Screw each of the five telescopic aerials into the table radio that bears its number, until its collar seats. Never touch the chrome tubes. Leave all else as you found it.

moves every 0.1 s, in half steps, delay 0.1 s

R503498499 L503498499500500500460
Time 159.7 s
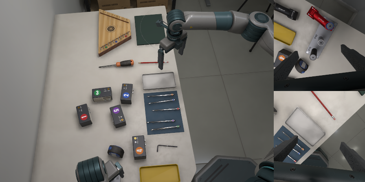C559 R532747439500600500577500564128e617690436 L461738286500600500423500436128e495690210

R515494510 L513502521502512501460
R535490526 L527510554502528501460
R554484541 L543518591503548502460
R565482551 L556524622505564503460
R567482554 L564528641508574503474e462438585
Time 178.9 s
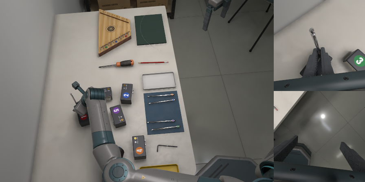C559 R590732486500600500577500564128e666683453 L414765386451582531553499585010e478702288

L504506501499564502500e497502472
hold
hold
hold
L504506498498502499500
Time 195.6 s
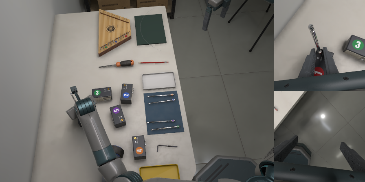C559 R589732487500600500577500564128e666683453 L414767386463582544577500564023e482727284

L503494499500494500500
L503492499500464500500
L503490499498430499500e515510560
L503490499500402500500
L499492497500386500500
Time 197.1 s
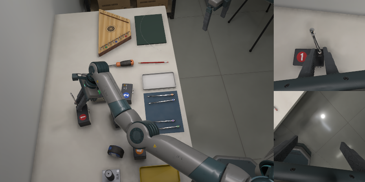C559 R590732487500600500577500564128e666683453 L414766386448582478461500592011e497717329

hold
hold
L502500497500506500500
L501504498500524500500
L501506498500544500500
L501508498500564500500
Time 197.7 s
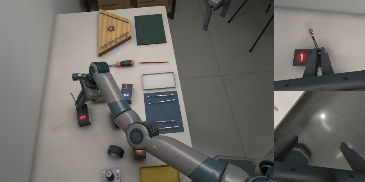C559 R590732487500600500577500564128e666683453 L414766386446582479464500593010e496718327

L501508498501578498500
L501508498501588498500
L503508499499594497500
L503508499498600499500
L503508499497602501500
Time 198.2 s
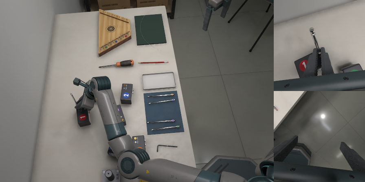C559 R590732487500600500577500564128e666683453 L414766386443582511517499599010e487728303

L504508501497602501500
L504506501497590501500
L504506501498562499500
L504506498
hold
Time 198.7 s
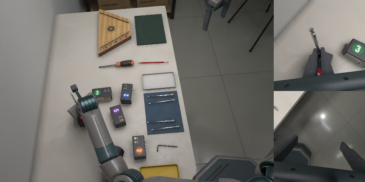C559 R590732486500600500577500564128e665683453 L414766386461582543573499568010e482728285

hold
hold
L504506498498500499513
hold
hold
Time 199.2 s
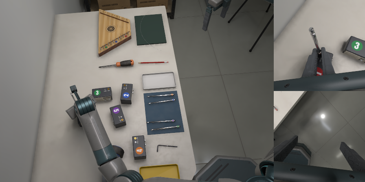C559 R589732487500600500577500564128e666683453 L414767386463582544576500564023e482728285

L501494498500476500500e506508523
L501490498500440500500
L501490498500408500500
L501490498499390502500
L501492496499382502500
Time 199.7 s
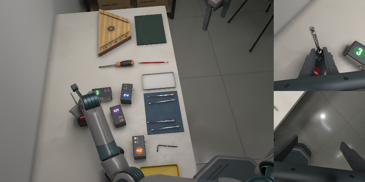C559 R589732486500600500577500564128e666683453 L414766386454582533558499581023e483729290

L501494496499378502500
L502494494499388502500
L503492495498404503500
L506492494498420503500
L507494493498446503500
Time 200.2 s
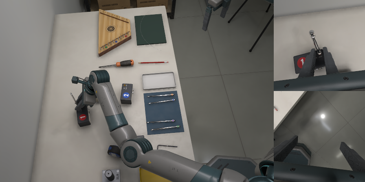C559 R589732487500600500577500564128e666683453 L413766386445583488478500597023e494721323

hold
L504496493499488502500
L502498497500496500477
L502498497
hold
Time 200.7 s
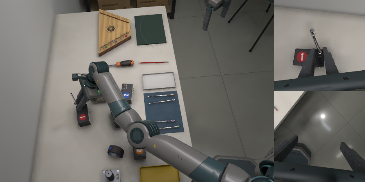C559 R590732487500600500577500564128e666683453 L414766385448582477460500592021e497717330

hold
L502498497500502500500
L501502498500518500500
L501506498500538500500
L501506498500560500500
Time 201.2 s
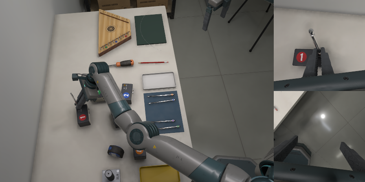C559 R590732487500600500577500564128e666683453 L414766386447582480465500594010e496718329

L502506497500574500500
L501506498500586500500
L503506499498594499500
L503508499498598499500
L506508499498602499500
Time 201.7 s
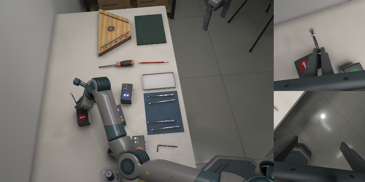C559 R590732487500600500577500564128e666683453 L414766386445582516527499596010e486729300

L506506499498602499500
L506506499498596499500
L504506498497570501500
L504506498497540501500
hold
